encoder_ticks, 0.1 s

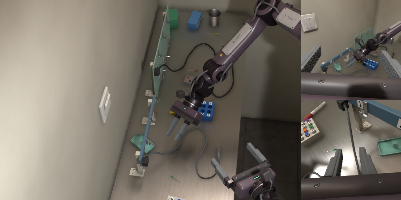R joints 63 64 -103 93 0 12 -104, 560 -195 926, 54 65 -53, 70 -70 -15, 30. L joints -14 27 22 144 -64 8 -131, 387 85 1219, 47 -88 -7, -88 -46 -9, 110. Torso joints 828. Camera 530 819 2381, 6 -63 -77, -100 -1 -7
2767,2771,871,3108,2045,2184,860,30,1891,2350,2298,3687,1323,2134,562,110,828

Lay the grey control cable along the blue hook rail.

2758,2758,872,3096,2053,2177,863,27,1891,2350,2298,3686,1323,2134,562,110,828
